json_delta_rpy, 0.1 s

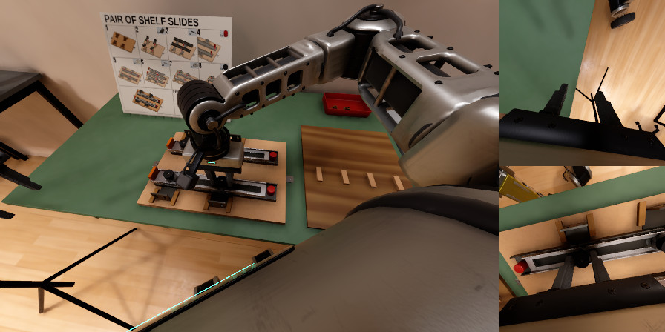R 328 -57 34, 0 0 -100, 52 85 0, 32. L 433 339 77, 0 0 -100, -84 54 0, 52. Base. Head -25 54. Camera 106 -30 392, 53 -24 -81, -42 -91 0

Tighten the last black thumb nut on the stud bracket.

{"right": {"rotation": {"roll": 0.0, "pitch": 0.0, "yaw": 11.4}}}
